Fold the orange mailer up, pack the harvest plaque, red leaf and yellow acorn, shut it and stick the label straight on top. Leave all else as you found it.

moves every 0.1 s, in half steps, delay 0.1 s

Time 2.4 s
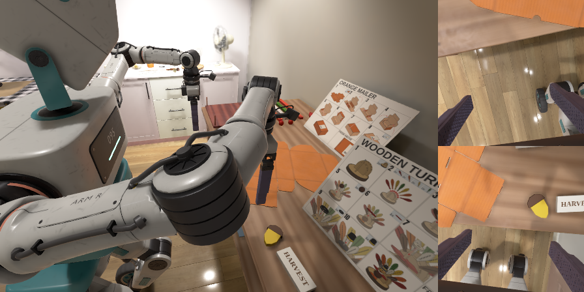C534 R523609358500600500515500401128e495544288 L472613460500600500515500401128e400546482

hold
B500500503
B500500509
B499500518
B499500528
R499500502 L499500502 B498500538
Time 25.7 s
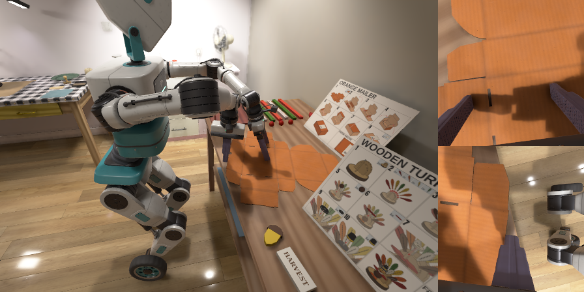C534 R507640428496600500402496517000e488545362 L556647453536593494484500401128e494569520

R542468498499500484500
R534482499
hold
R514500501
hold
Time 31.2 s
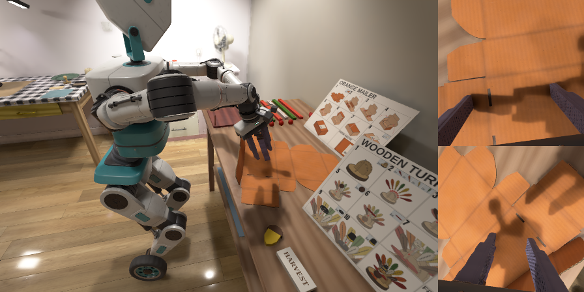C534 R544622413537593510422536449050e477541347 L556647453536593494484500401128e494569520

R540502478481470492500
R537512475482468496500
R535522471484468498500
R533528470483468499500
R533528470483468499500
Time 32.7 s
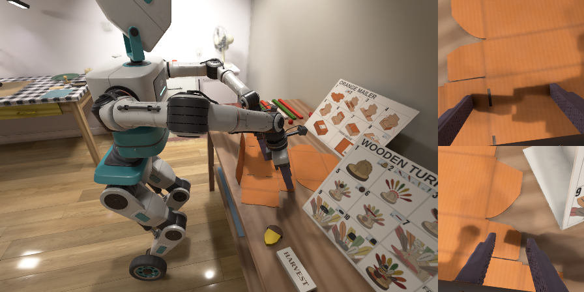C534 R565642394538592501485507401050e484552350 L556647453536593494484500401128e494569520

hold
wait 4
R504506498
hold
R503506500
hold
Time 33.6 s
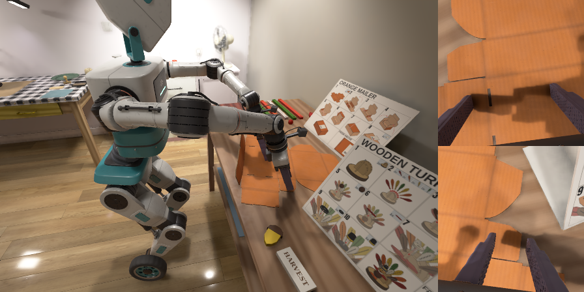C534 R565642394538592501485507401050e484553350 L556647453536593494484500401128e494569520

hold
R506516499
R506530499e502520497
R507536498e504530495
R507532498e502526497
R505520506
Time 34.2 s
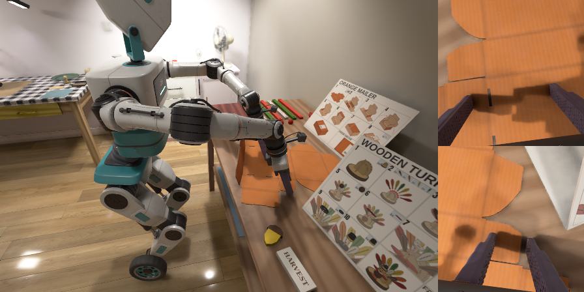C534 R565647393538592501485507401050e485558350 L556647453536593494484500401128e494569520

R505512514
R505512519502498501500
R506510525
R504502521
R505494514
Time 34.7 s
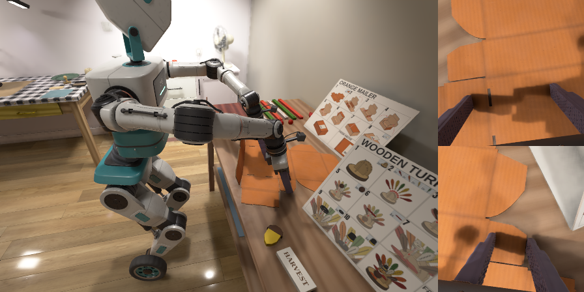C534 R566648396538593499485505401051e487558352 L556647453536593494484500401128e494569520

R505478514506498499500
R505466519507498498500
R506460528
R507458536
R508464545504498501500
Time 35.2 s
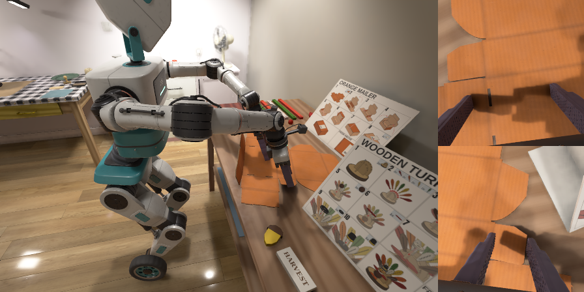C534 R566638398539592500485507401052e486554352 L556647453536593494484500401128e494569520

R510474546
R507492533
R503506515
R500510490507500501500
R497512468
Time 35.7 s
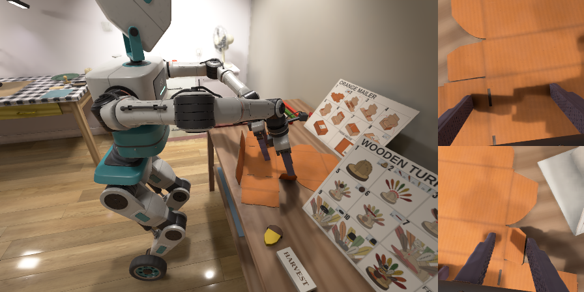C534 R567633402538592502485508401050e486552354 L556647453537593494484500401128e494569520

R497524455507498501500
R497536455506498499500
R499546469e489516479
R501546486e499514494
R501542496e503514500
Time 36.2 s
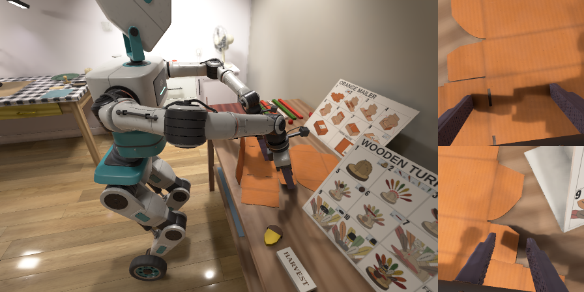C534 R566642393539592505486512402050e483557347 L556647453536593494484500401128e494569520

R502538501502502501500e505512504
R506520512
R507500523
R508476529503500500500
R506460528506500499500
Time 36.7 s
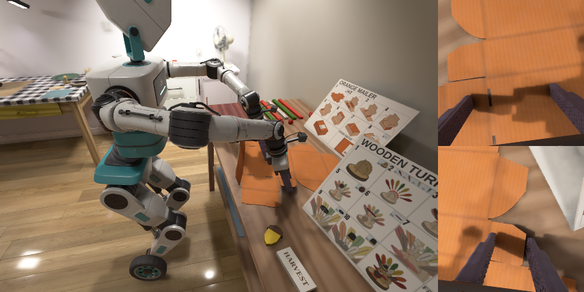C534 R566644397539592506485513402051e485557349 L556647453536593494484500401128e494569520

R509456535
R509464540
R511486544492498501500
R517508541482498504500
R526524518481500508500
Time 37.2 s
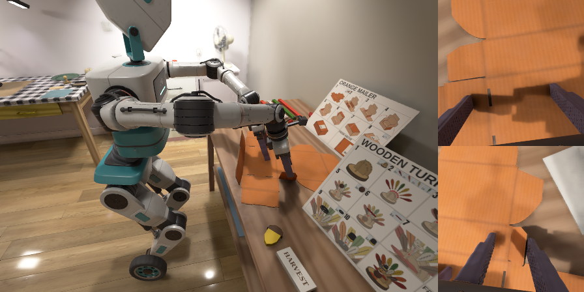C534 R568636407538592502486508401050e489553358 L556647453536593494484500401128e494569520

R532528492484500511500
R523522487
R511510496
R504504498500500500500
hold
